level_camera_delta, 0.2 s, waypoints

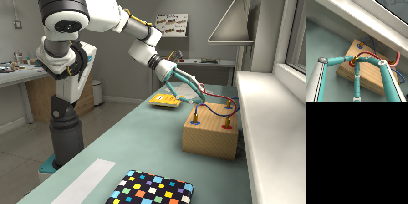R 178 230 716, 77 57 -29, -35 -1 -94, 11, tips 0 -20 199, 6 5 200, -7 4 199. Base. Camera 340, 0 32 95, 100 0 0

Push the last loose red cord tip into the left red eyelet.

R501494501508500522521t500495500i515508499m490506500 B500500500
